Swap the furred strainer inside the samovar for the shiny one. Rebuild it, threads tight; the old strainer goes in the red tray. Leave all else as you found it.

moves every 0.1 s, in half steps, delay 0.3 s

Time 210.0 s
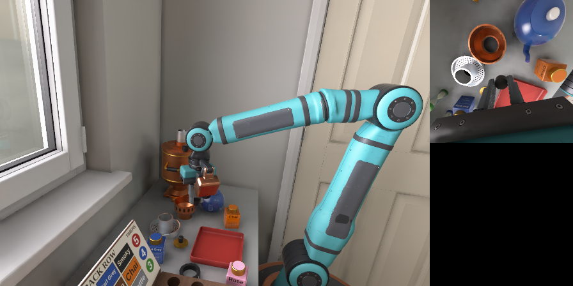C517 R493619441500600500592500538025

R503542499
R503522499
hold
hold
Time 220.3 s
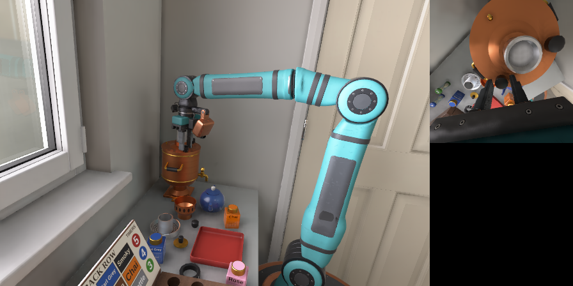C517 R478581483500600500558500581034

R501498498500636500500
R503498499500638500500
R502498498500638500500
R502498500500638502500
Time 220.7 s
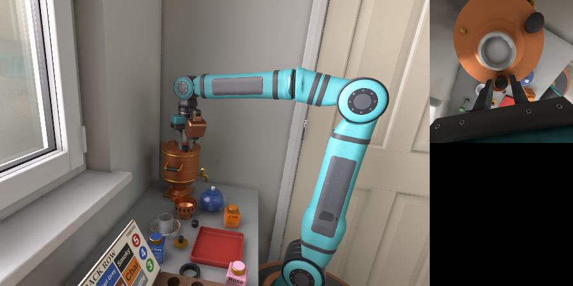C517 R477581483500600500595500531034

R502498500500638502500
R502498499501638502500
R502498499500638500500
R501498499499638501500
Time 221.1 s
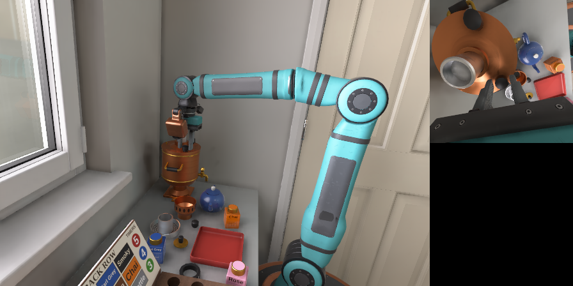C517 R477581483500600500587500450034

R503498499499638502500
R503498499500638500500
R502498498500638500500
R502498500500638500500
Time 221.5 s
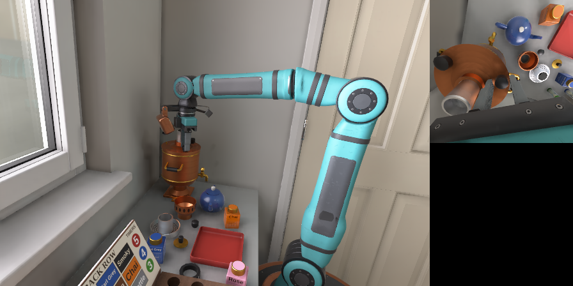C517 R477581483500600500511500401034

R502498499500638500500
R502498499500638500500
R501498499500638500500
R501498498502638501500
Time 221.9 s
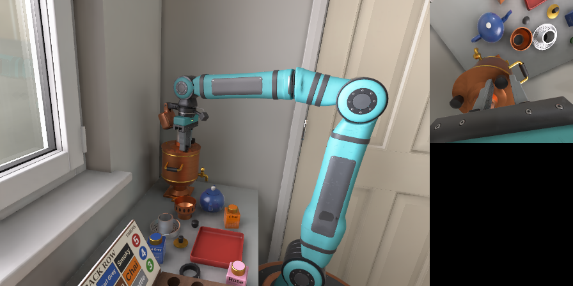C517 R478581483500600500433500425034

R503496499502612501500
R502496498500568500500
R502498500
R502498500500508500500
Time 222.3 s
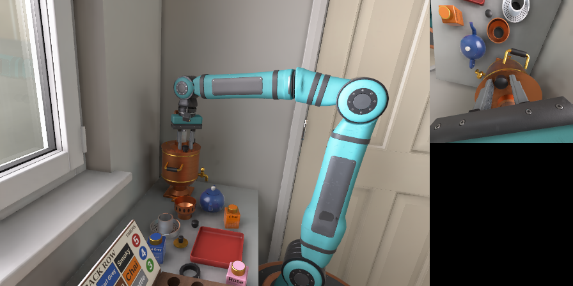C517 R478581483499600500400499496034

R502498500500502500466
R502498498
hold
R502500500
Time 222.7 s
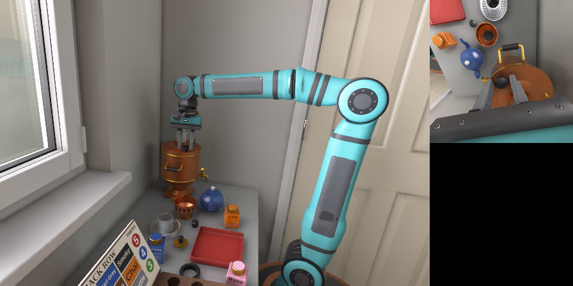C517 R478581483500600500400500509034

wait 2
R502500500500452500500
R502500500500406500500
R502500500502372500500
R500500500502364500500
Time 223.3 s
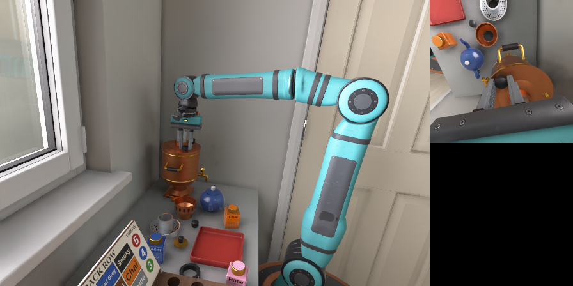C517 R478581483500600500400500503025

R501500498500362500500
R501500498501360498500
R501500499501360499500
R502500499502360499500
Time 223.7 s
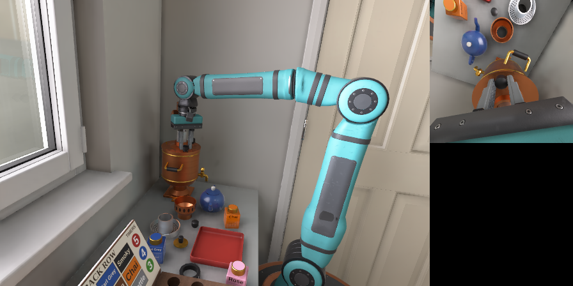C517 R478581483500600500420500440025

R502500499500360500500
R502500500500360500500
R502500500500360500500
R502500500500360500500
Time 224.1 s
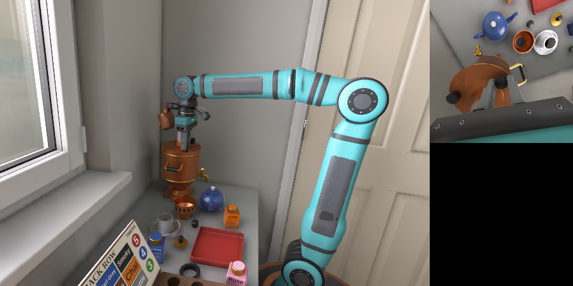C517 R478581483500600500491500400025

R502500501500360500500
R502500501500362500500
R500500500500362500500
R500500500500360500500
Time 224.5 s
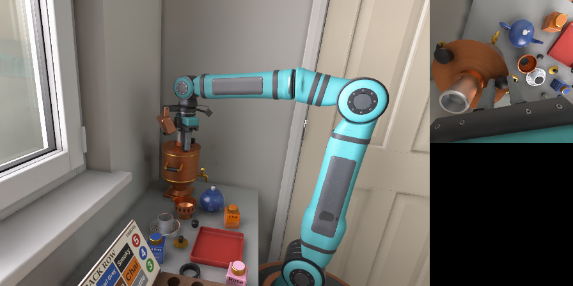C517 R478581483500600500568500427025

R500498500500360500500
R500498500500360500500
R500498500500360500500
R502498501502368501500
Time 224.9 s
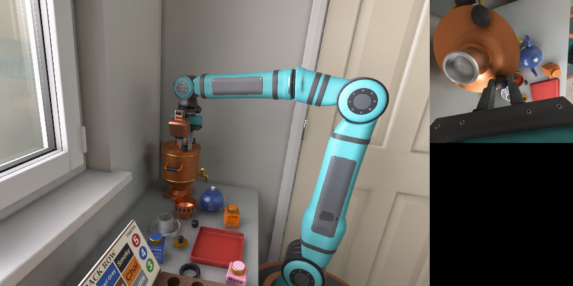C517 R478581483500600500600500502025

R500498500502406501500
R500498500501452501510
R500500500500484500509
hold
